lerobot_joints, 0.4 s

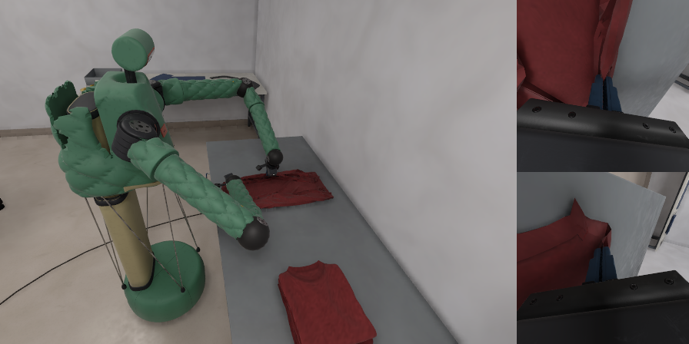R joints 63 39 -108 124 44 -23 81, 468 82 831, 0 79 -62, -29 59 75, 2. L joints 90 21 -118 101 79 -91 83, 701 82 882, 0 49 -87, 0 87 49, 4. Torso joints 779. Base. Camera 317 -1151 1814, 21 79 -58, 98 -21 5
{"right_j1.pos": 62.8, "right_j2.pos": 39.2, "right_j3.pos": -108.0, "right_j4.pos": 123.8, "right_j5.pos": 44.0, "right_j6.pos": -23.5, "right_j7.pos": 81.5, "right_grip.pos": 2, "left_j1.pos": 89.7, "left_j2.pos": 21.3, "left_j3.pos": -118.5, "left_j4.pos": 100.7, "left_j5.pos": 78.8, "left_j6.pos": -91.2, "left_j7.pos": 82.7, "left_grip.pos": 3, "t1.pos": 779.2, "forward.pos": 0.0, "left.pos": 0.0, "turn_left.pos": 0.0}

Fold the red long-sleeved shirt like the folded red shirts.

{"right_j1.pos": 62.9, "right_j2.pos": 39.2, "right_j3.pos": -108.0, "right_j4.pos": 124.0, "right_j5.pos": 44.1, "right_j6.pos": -23.6, "right_j7.pos": 81.5, "right_grip.pos": 0, "left_j1.pos": 87.7, "left_j2.pos": 12.8, "left_j3.pos": -121.7, "left_j4.pos": 93.6, "left_j5.pos": 80.2, "left_j6.pos": -96.1, "left_j7.pos": 84.4, "left_grip.pos": 2, "t1.pos": 777.9, "forward.pos": 0.1, "left.pos": -0.1, "turn_left.pos": 0.0}
